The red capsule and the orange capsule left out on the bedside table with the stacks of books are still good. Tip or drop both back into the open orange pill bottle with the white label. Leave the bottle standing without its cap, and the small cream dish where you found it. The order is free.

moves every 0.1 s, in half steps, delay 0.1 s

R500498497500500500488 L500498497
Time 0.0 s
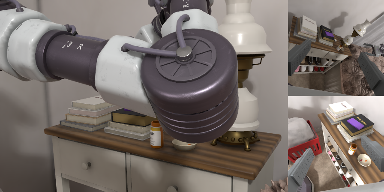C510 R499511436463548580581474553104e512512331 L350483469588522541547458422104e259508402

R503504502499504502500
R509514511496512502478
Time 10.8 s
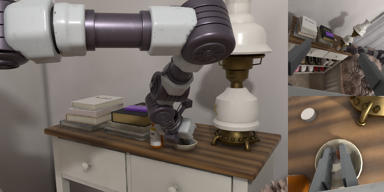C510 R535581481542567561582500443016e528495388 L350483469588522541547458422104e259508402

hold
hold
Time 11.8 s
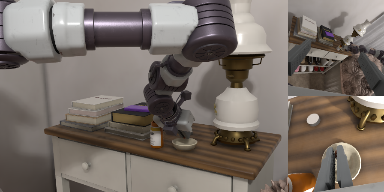C510 R532571481542567561583500444006e528493385 L350483468588522541547458422104e259508402

R429420506
R423452509
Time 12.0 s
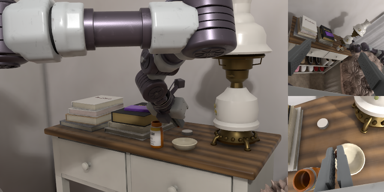C510 R525562482541567561583500444006e528493388 L350483468588522541547458422104e259508402

R423482509
R443506508
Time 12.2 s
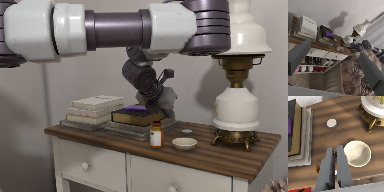C510 R519558482542567561583500444006e527493392 L350483469588522541547458422104e259508402

R468518504
R487514498
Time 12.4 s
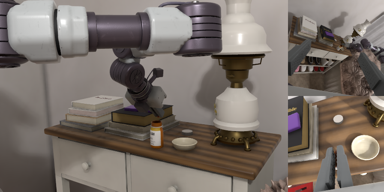C510 R512559484542567561583500444006e525495401 L350483469588522541547458422104e259508402

R495506497
hold
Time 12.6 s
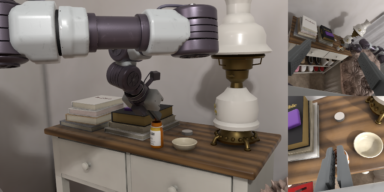C510 R511560484542567561582500443006e525495402 L350483469588522541547458422104e259508402

hold
R498498499500500500509
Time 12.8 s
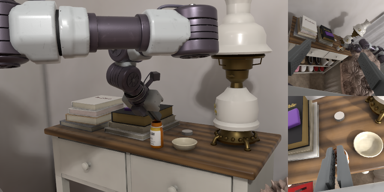C510 R511561484542567561582500443006e525495402 L350483468588522541547458422104e259508402

hold
hold
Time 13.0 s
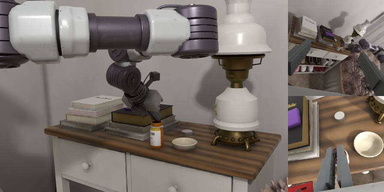C510 R511561484542567561582500443011e525495402 L350483469588522541547458422104e259508402

hold
R500494497501500498514
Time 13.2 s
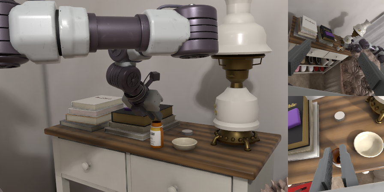C510 R511561484542567561582500443016e525495402 L350483469588522541547458422104e259508402

R501482496
R502468494500500500540
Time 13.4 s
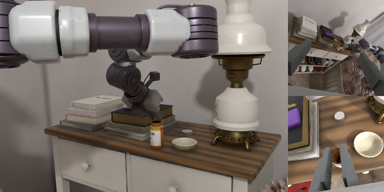C510 R511560484542567561582500443024e525495402 L350483469588522541547458422104e259508402

R509458487500500500540
R517454480500500500540
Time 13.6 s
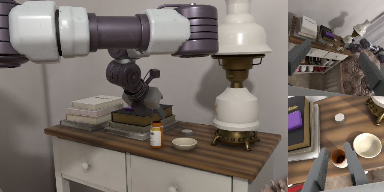C510 R511558483542567561583500444037e525494401 L350483469588522541547458422104e259508402

R525456471500500500540
R529460469500500500540
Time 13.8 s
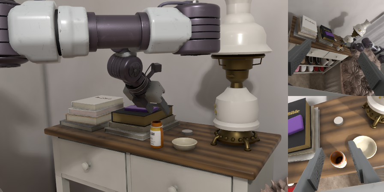C510 R513552481542567561583500444059e526493396 L350483469588522541547458422104e259508402

R530464468500500500540
R527468470
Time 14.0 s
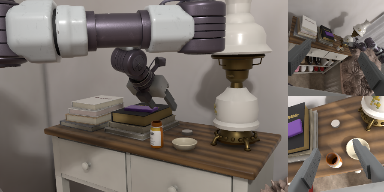C510 R516549478542567561583500444073e527493393 L350483468588522541547458422104e259508402

R523474475
R516480482
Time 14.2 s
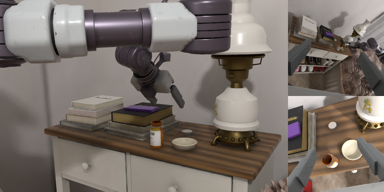C510 R519546475542567561583500444091e528492387 L350483468588522541547458422104e259508402

R508488489
hold
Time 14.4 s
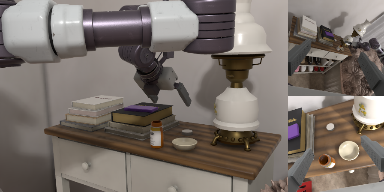C510 R521543473542567561583500444104e528492384 L350483468588522541547458422104e259508402

hold
hold
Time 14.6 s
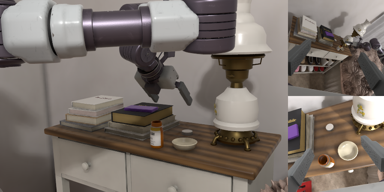C510 R521543473542567561583500444104e528492383 L350483469588522541547458422104e259508402

hold
hold
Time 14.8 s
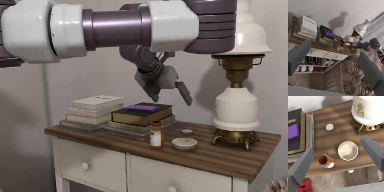C510 R521543473542567561583500444104e528492383 L350483469588522541547458422104e259508402

hold
hold
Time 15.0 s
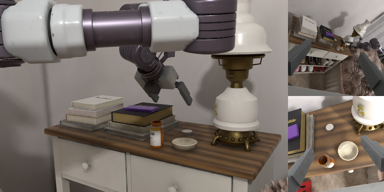C510 R521543473542567561583500444104e528492383 L350483469588522541547458422104e259508402

hold
hold
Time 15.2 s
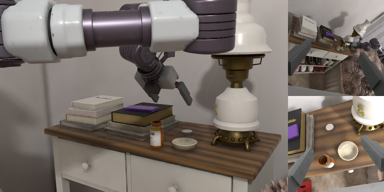C510 R521543473542567561583500444104e528492383 L350483469588522541547458422104e259508402

done
